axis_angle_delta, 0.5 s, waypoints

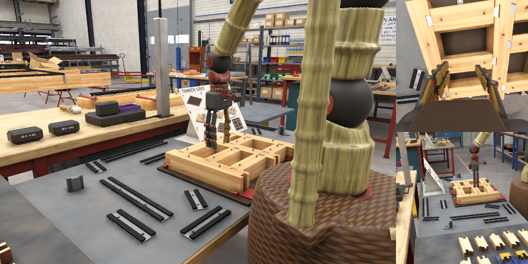R 469 -32 129, -1 -2 -100, 14 -99 2, 68. Base. Camera -278 592 436, 78 -56 -27, -58 -82 0

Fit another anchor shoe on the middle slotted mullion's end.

position: 7.4 18.8 -0.1; rotation: 0.18 -0.06 -0.98 3.4
base: 0.0 0.0 0.0
